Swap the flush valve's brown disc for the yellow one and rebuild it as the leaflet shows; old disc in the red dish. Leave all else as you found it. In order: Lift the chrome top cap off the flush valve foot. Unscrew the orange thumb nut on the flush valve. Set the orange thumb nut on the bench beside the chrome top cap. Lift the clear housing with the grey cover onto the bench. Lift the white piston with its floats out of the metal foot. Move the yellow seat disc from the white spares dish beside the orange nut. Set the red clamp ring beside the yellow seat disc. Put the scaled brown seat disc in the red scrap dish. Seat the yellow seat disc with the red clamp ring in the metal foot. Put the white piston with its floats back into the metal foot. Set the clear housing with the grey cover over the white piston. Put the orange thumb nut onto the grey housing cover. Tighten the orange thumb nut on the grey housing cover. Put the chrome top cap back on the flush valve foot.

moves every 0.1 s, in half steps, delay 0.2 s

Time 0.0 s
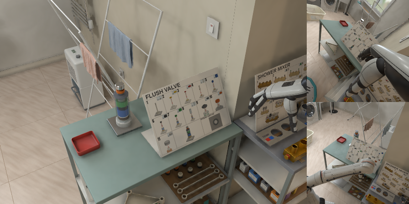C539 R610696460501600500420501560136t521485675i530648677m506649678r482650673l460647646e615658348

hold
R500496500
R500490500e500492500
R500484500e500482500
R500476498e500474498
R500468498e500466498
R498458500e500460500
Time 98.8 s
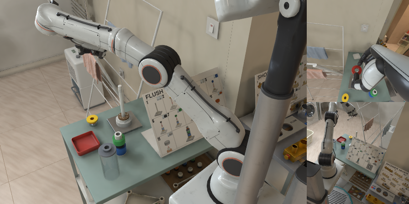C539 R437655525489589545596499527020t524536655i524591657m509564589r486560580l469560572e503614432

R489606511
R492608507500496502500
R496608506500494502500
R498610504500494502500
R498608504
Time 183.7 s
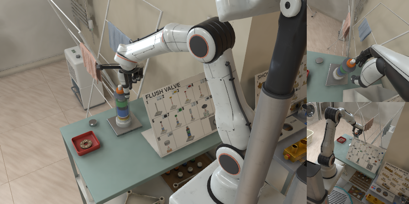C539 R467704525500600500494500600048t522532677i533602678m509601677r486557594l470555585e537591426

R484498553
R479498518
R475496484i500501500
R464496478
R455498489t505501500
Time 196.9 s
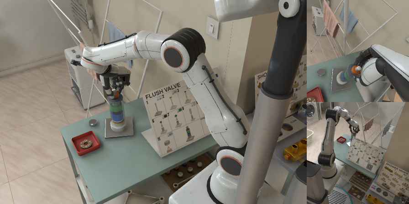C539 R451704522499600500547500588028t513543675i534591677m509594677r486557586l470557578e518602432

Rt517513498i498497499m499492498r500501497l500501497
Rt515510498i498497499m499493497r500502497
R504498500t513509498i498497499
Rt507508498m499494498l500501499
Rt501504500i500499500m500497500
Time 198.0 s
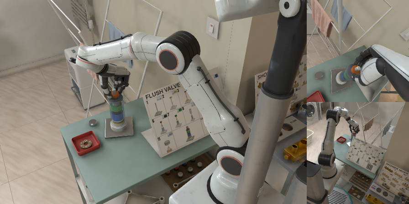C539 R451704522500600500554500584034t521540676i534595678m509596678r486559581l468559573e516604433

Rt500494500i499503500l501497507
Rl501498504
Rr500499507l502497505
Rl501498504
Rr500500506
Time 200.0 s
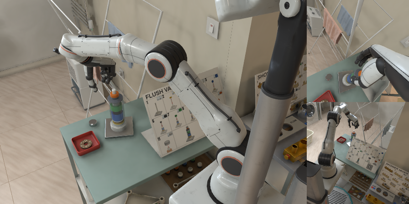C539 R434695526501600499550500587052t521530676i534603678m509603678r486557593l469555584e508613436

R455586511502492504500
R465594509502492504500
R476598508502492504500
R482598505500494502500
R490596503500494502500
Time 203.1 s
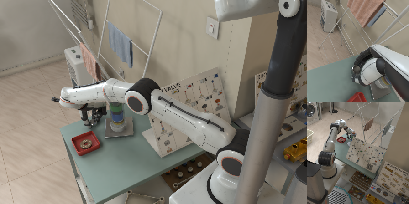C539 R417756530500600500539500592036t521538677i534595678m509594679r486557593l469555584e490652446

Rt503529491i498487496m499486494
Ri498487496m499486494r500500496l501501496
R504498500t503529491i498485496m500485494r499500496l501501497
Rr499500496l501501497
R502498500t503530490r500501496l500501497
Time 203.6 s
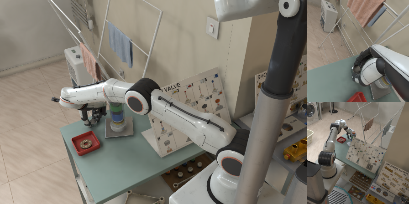C539 R417756530500600500539500592033t521540676i533595677m509593677r486557589l470556580e490652446

Rt503531490i498485496m499484494r500501496l500501497
Ri498484496r500501496l500501497
Rt503532490r500501496l500501497
Rt503532489
Rr499502498l500501498
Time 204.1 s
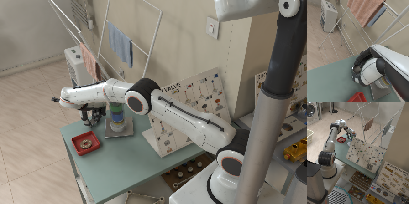C539 R417756530500600500539500592033t521540676i533595678m509593677r486558583l470558575e490652446

R504496500
R504478498
R504456500i498483495r500502499
R504428500
R506410500
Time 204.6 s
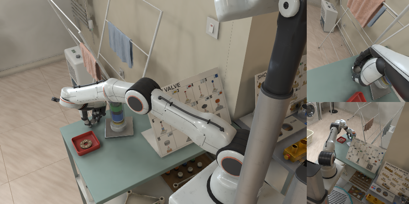C539 R417755530500600500539500592033t521540676i534595678m509593678r486560580l469560572e490650446

R508394497
R512388497
R516390497
R518386499
R526390496
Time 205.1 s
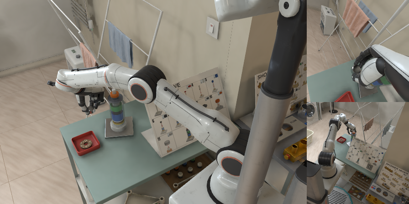C539 R418730530500600500539500592033t521540676i534595678m509593678r486561579l469560572e494636443

R534390496
R544396493
R553402490
R571414489
R587432488
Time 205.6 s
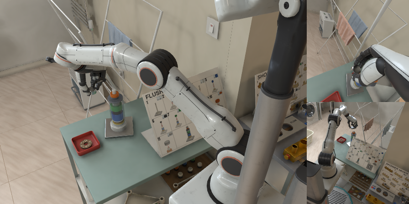C539 R426701529499600500539500592033t521540676i534595678m509593678r486561579l469560572e503620439

R599460487
R597486485500502498500
R581504488
R557508490t502532490
R534506496
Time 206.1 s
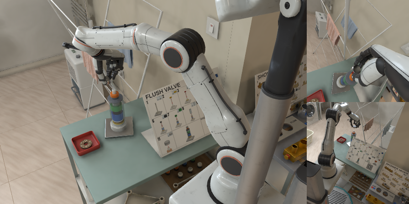C539 R448686525499600500539500592033t521540676i534595678m509593678r486561579l469560572e521600431

R512502497
hold
hold
hold
R487500493
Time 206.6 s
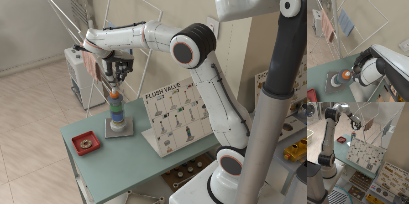C539 R456688524500600500540500592033t521540676i534594678m509593678r486561579l469560572e526597428

R475506486
R477518488
R489528493
R498524496
R502518498
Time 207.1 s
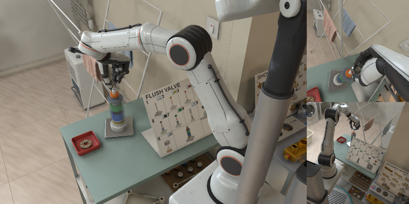C539 R452690522500600500540500592033t521540676i534594678m509593678r486561579l469560572e523598429

R502512500
R502512500
R502510500
R504510500
hold
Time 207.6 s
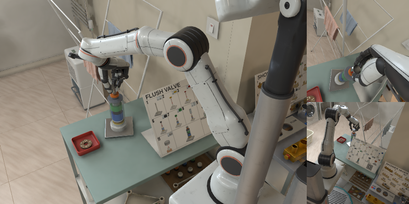C539 R451695522500600500540500592033t520540676i534594678m509593677r486561579l469560572e521599430

R502506498
hold
hold
hold
R502504498
R502510498
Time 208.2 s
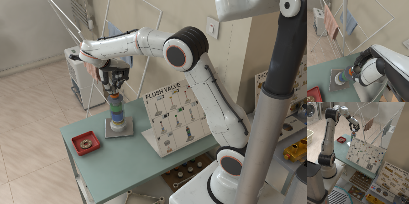C539 R451697522500600500540500592033t520540676i534594678m509593678r486561579l469560572e521600430

R502512498
R502518498
hold
hold
R502508498t505532489i497483495
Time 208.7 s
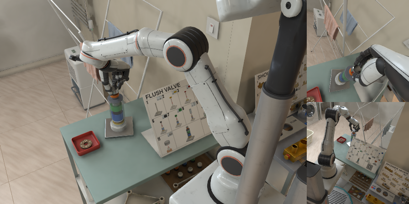C539 R451698522500600501540499592032t520540676i534594677m508594678r486561579l469560572e521600430

R502500498
R502494498
R502488496
R502486496
hold
hold
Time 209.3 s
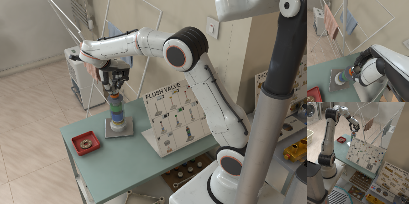C539 R451698522500600500540500592033t520540676i534595678m508594678r486561579l469560572e521600430

R500492498t502516496i499491498m500491497
R500494498t499500500i500499500m500499500
R500496498t500499500i500501500m500501500
Rt500499500i500501500m500501500
Rt500499499i500502499m500501499
Rt500498500i500502500m500502500
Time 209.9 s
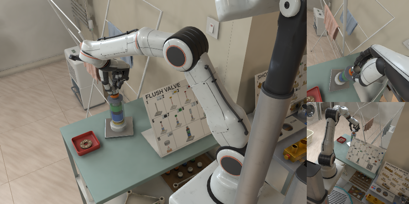C539 R451697522500600500540500592036t520539676i534596678m509596679r486561579l469560572e521600430

Rt501494500i499506500m500505499r500498505l501498505
Rm500505499l500498504
Ri500502500r500498510l501497508
R504492500i500498500m500501500r500498507l500499505
R504478500m500499500r500500505l500500504
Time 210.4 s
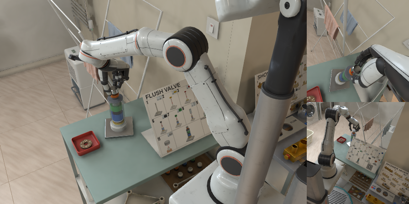C539 R451697521500600500540500592048t521533676i533603678m508602677r486559584l469558576e521600430

R506464498t501494500i500504500m500504500r500500503l500500502
R511454491t501488500i500511500m500510500r500500503l501500502
R521450478t500484500i500515500m500515500l501500502
R535450461r500499502l501500502
R548454448l500499502
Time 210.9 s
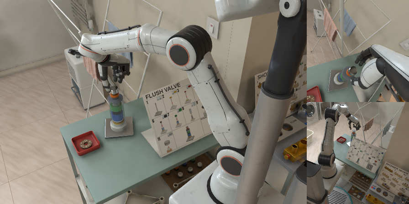C539 R452689520500600500540500592064t522524676i533609678m509609678r486558592l469556582e523598428

R558458442
R562464437l500499501
R558468440
R550474448l501500500
R541482459
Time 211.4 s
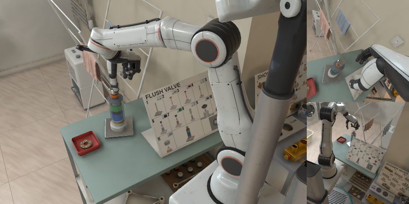C539 R466678505499600501539499592081t521515676i533617678m509617677r486557594l469555585e538588416

R528490472
R515494487
hold
R502500500
hold
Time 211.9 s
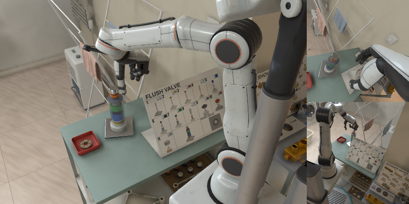C539 R473674497500600501539499592081t521515676i533617678m509617677r486557594l470555585e548585408

hold
hold
hold
hold
hold
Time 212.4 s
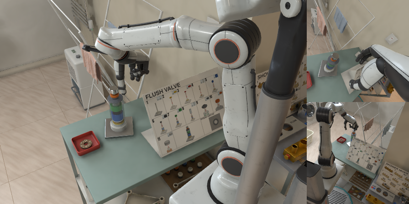C539 R473675497500600500540500592081t521515676i533617678m509617677r486557594l470555585e548585409

hold
hold
hold
hold
